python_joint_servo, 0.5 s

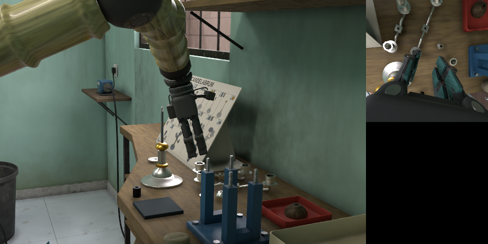R joints 118 26 59 98 -83 -71 -88, 806 -63 951, 24 -12 -96, -43 -90 1, 39. Torso joints 562. Camera 282 -1122 1259, 41 89 -20, 91 -41 1
arm.servo_j([2.061, 0.454, 1.034, 1.718, -1.442, -1.235, -1.534])
arm.gripper.move(0.039)
torso.move(0.562)

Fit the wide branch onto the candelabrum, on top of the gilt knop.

arm.servo_j([1.873, 0.387, 1.099, 1.287, -1.223, -1.322, -1.820])
